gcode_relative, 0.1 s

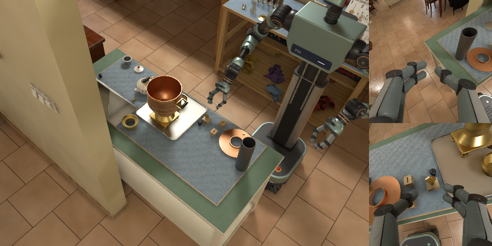R 444 -346 120, 70 0 -71, -18 -97 -18, 48, tips 0 -33 145, 12 32 146, -12 32 146. L 511 264 377, 72 -26 -65, -52 -82 -24, 15, tips 0 17 146, 12 -16 147, -12 -15 147. Base. Camera 1608 329 1664, -48 -37 -80, -64 76 4

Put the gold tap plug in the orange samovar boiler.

T1 G91 G1 X4.1 Y0.1 Z-3.9 A-0.1 B-0.3 C0.0 S47.5
